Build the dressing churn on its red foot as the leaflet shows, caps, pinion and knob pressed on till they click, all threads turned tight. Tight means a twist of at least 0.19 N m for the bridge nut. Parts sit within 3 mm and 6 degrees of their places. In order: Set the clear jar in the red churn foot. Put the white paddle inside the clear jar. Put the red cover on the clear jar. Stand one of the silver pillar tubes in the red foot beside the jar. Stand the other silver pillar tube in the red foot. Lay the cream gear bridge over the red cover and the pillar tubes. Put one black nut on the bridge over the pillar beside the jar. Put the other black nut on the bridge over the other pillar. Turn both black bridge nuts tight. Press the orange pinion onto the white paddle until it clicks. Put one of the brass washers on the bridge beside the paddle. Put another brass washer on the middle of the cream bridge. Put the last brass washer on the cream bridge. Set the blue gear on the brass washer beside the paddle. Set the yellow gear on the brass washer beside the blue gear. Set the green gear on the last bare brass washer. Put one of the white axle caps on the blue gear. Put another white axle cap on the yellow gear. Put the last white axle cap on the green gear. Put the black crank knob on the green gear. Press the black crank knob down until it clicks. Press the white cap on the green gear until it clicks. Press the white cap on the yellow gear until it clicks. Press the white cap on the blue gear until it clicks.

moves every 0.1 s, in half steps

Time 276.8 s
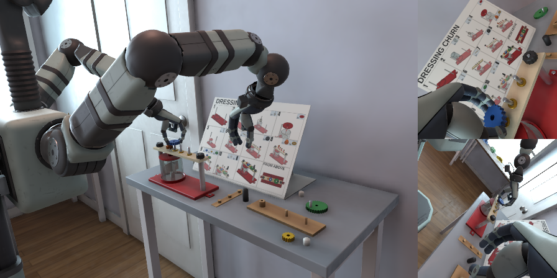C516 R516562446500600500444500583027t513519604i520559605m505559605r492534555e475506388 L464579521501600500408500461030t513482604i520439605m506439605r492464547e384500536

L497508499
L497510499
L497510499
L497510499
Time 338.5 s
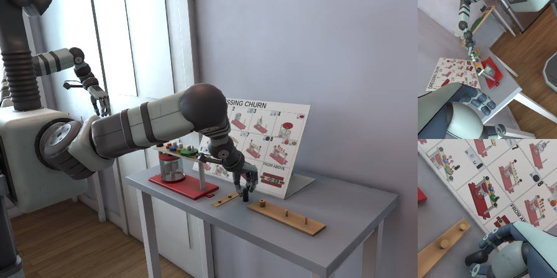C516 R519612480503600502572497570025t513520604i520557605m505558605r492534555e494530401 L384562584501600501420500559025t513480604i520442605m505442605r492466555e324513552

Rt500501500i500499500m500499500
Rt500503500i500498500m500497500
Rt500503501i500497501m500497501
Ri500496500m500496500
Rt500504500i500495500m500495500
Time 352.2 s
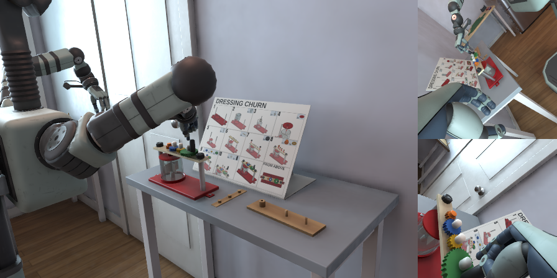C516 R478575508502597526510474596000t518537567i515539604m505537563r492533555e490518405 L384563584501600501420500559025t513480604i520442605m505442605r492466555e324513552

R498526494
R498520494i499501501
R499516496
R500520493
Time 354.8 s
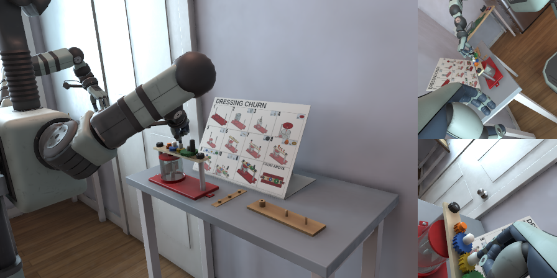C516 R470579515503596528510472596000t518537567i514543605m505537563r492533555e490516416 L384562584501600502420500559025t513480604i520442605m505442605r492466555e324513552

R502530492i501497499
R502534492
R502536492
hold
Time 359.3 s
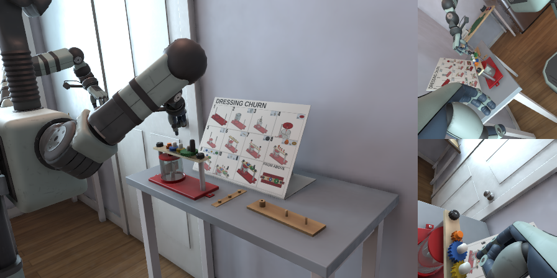C516 R469570514501599516503484599000t518537567i515541605m505537563r492533555e486510418 L384562584501600501420500559025t513480604i520442605m505442605r492466555e324513552

R559480415477478501500
R567484405478474500500i500499500
R567484402483474499500
R564484402487474499500
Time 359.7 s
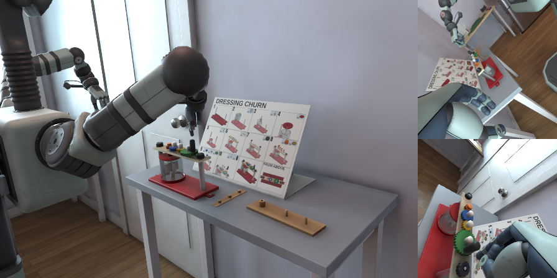C516 R484567494499600502484498599000t518537567i515539604m505537563r492533555e486513402 L384562584501600501420500559025t513480604i520442605m505442605r492466555e324513552

R564484402490474499500
R566484401493472500500
R568486400494472499500
R568486400497474499500e492506474
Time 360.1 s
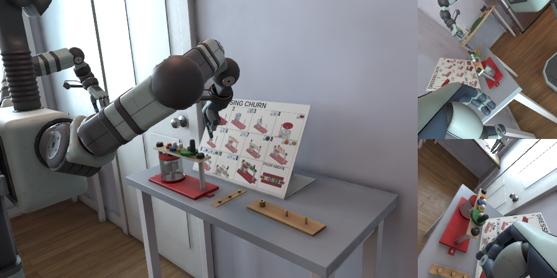C516 R497564475499600498467502594000t518537567i515539604m505537563r492533555e484517390 L384562584501600501420500559025t513480604i520442605m505442605r492466555e324513552

R566484401497474499500e492494488
R565484399497474499500
R562486406497474499500
R550488424497480499500
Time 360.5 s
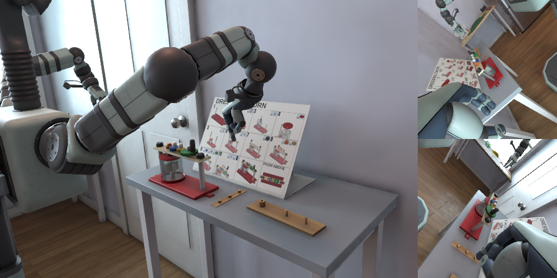C516 R513561452499600498448501585000t518537567i515539604m505537563r492533555e482513389 L384562584501600502420500559025t513480604i520442605m505442605r492466555e324513552

R536490445497486499500
R521494470e487468528
hold
R498498497
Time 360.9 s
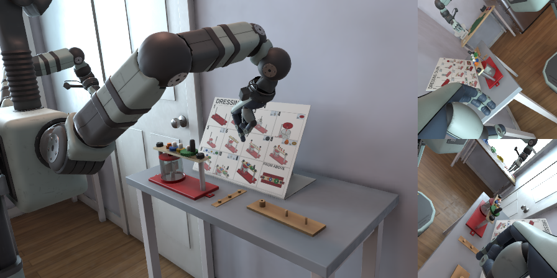C516 R516560447499600497444502583000t518537567i515539604m505537563r492533555e479507394 L384562584501600501420500559025t513480604i520442605m505442605r492466555e324513552

R498500497499498498500
R499500498
hold
hold
hold
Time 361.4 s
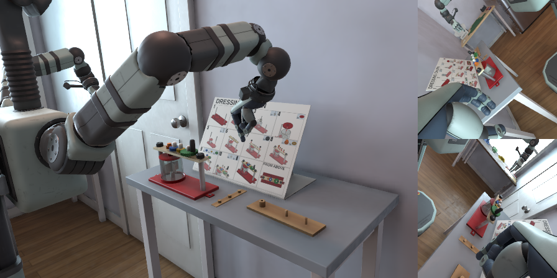C516 R516560447500600496443503582000t518537567i515539604m505537563r492533555e479507394 L384562584501600501420500559025t513480604i520442605m505442605r492466555e324513552

R497500499
R496500501
hold
hold
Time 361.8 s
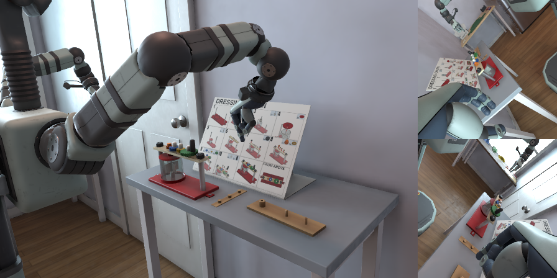C516 R516560447500600496443503582000t518537567i515539604m505537563r492533555e479507394 L384562584501600501420500559025t513480604i520442605m505442605r492466555e324513552

hold
hold
hold
hold
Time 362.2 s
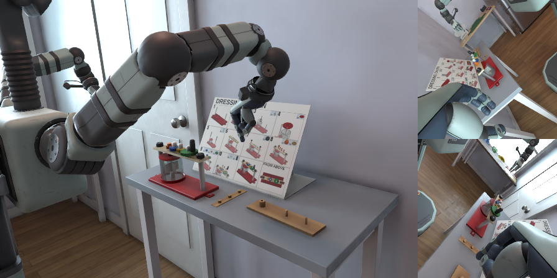C516 R516560447500600496443503582000t518537567i515539604m505537563r492533555e479507394 L384562584501600501420500559025t513480604i520442605m505442605r492466555e324513552

hold
hold
hold
hold
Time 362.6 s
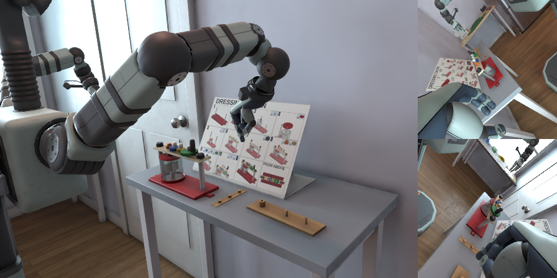C516 R516560447500600496443503582000t518537567i515539604m505537563r492533555e479507394 L384562584501600501420500559025t513480604i520442605m505442605r492466555e324513552

done
